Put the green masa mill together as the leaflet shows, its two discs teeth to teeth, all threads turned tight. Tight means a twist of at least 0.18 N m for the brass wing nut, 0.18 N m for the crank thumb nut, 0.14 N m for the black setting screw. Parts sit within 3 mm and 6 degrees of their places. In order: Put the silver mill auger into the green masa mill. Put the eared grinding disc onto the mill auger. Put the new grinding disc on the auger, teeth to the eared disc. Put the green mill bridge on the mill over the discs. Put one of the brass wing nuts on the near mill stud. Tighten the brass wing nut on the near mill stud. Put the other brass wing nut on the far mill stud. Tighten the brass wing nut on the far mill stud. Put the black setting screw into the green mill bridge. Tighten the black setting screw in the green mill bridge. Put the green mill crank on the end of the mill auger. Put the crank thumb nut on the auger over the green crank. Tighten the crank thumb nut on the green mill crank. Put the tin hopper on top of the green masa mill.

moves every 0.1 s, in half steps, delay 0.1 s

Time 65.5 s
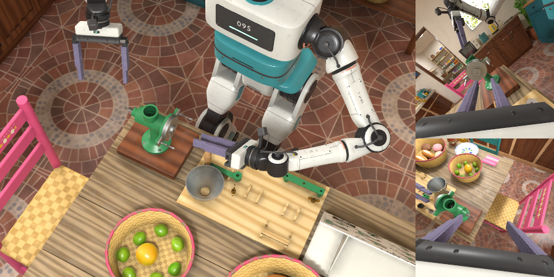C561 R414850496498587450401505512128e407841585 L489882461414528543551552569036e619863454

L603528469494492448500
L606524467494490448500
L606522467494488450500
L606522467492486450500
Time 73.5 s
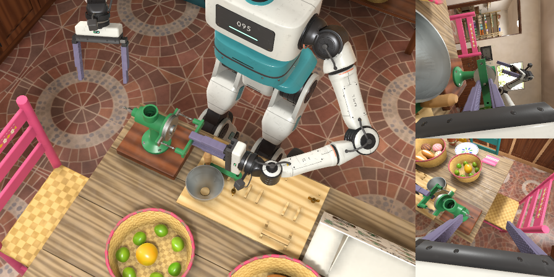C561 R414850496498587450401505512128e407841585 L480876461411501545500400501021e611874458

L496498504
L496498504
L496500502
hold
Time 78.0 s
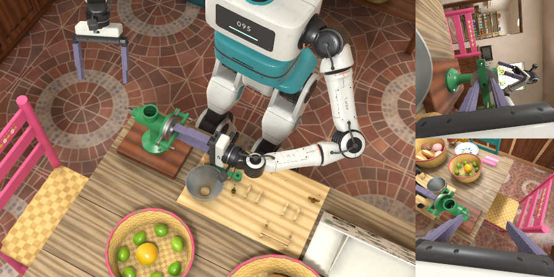C561 R414850496498587450401505512128e407842585 L468876467411501545500400501033e601877457

L537504484494502498500
L555510474484500495500
L573516469468502489500
L584522468457506484500
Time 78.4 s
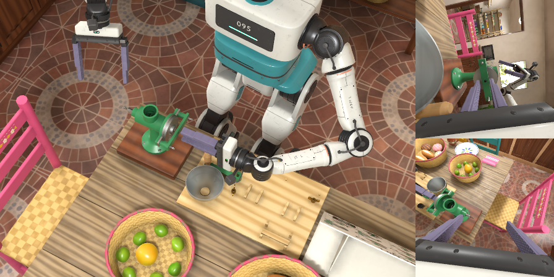C561 R414850496498587450401505512128e407842585 L476877464411505545498400506027e608874456

L590526464451508482500
L592528464447512480500
L594528464447516478500
L596528462449518478500
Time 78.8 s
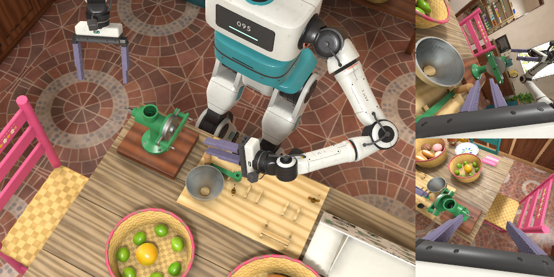C561 R414850496498587450401505512128e407842585 L495883456416533543486410542027e622859454

L598528462449520478500
L598528462451524478500
L598528460453526476500
L598526460455528474500
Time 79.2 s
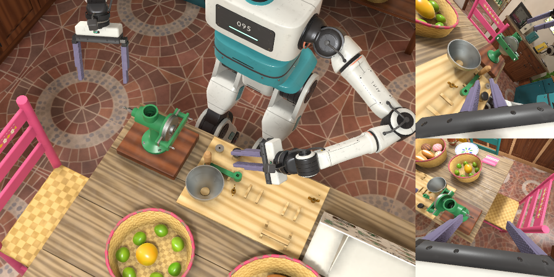C561 R414850496498587450401505512128e407842585 L517889448430562536482436575027e632847456

L600526460457532472500
L602524460459534470500
L602524460461534470500
L600524460463536470500
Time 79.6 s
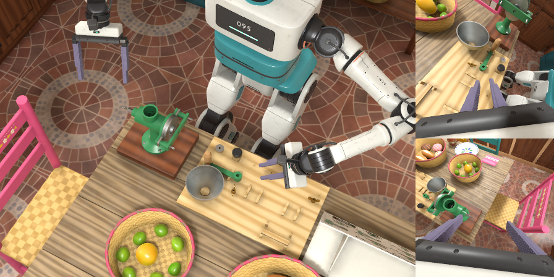C561 R414850496498587450401505512128e407842585 L539894439452584525491467594027e637840459

L600524460467538467500
L602522460470538465500
L598518460473538467500
L590516464477534469500
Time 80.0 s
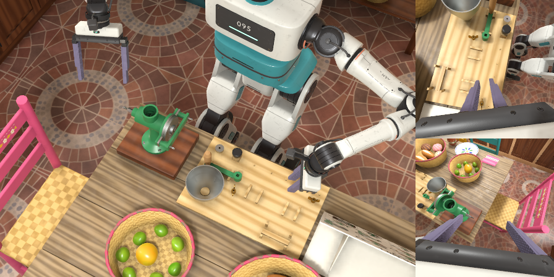C561 R414850496498587450401505512128e407842585 L562899431479597511514492599027e640836461

L567512473483526475500
L543508484491518482500
L522504491496508490500
L506502496
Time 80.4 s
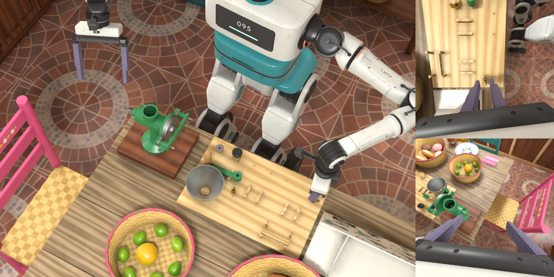C561 R414850496498587450401505512128e407842585 L577902425499600500534500594027e642834463

hold
L498500502500500500500
hold
L500500500
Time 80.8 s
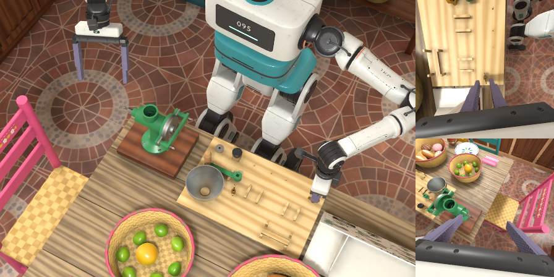C561 R414850496498587450401505512128e407842585 L578902424500600500534500594027e642834463

hold
hold
L500510500
L500522502500498500500
L500536504500496500500
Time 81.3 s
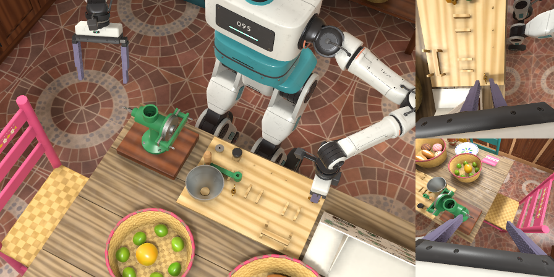C561 R414850496498587450401505512128e407841585 L578904425500600500534500594027e642834463

L500544502500496500500
L500540500
L500532502500498500500
L500522500
